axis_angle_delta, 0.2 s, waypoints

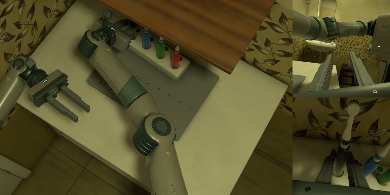R 940 -92 946, 65 -46 -61, -58 -82 0, 26. L 579 63 1032, -63 -77 12, -71 63 31, 40. Base. Camera 234 -137 2109, 34 0 -94, -1 -100 0

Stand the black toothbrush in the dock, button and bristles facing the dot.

right position: -0.1 -0.1 -1.7; rotation: -0.70 0.70 -0.15 0.1; gripper: 0.0
left position: 0.0 0.0 0.0; rotation: 0.78 -0.53 -0.34 0.1
base: 0.0 0.0 0.0
